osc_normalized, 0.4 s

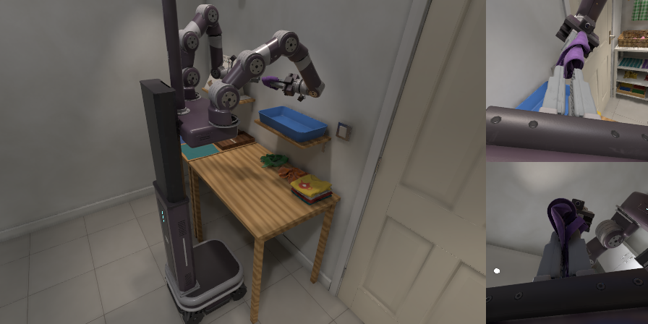R 426 -45 621, -36 93 -3, -64 -27 -71, 11. L 380 36 627, 57 -82 -5, -78 -51 -37, 11. Base. Camera -447 -1107 951, 48 72 -50, 84 -54 2

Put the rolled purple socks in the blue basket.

[0.000, 0.000, 0.000, 0.000, 0.000, 0.000, 0.87, -0.015, 0.023, 0.001, 0.020, -0.023, -0.005, 0.76, 0.000, 0.000, 0.000]
